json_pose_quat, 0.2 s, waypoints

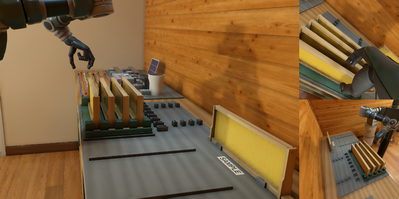R 420 121 1132, 2 -1 -100, 96 -27 2, 50, tips 15 14 124, 24 79 126, 6 79 126, -10 40 66, -22 39 59. Base. Camera 31 -1152 1323, 49 83 -25, 86 -50 3
{"arm": {"position": [0.420, 0.121, 1.132], "rotation": [0.011, 0.796, 0.605, 0.004], "gripper": 0.050, "thumb": [0.015, 0.014, 0.124], "index": [0.024, 0.079, 0.126], "middle": [0.006, 0.079, 0.126], "ring": [-0.010, 0.040, 0.066], "little": [-0.022, 0.039, 0.059]}, "base": [0.000, 0.000, 0.000]}

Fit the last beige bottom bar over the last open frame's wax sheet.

{"done": true}
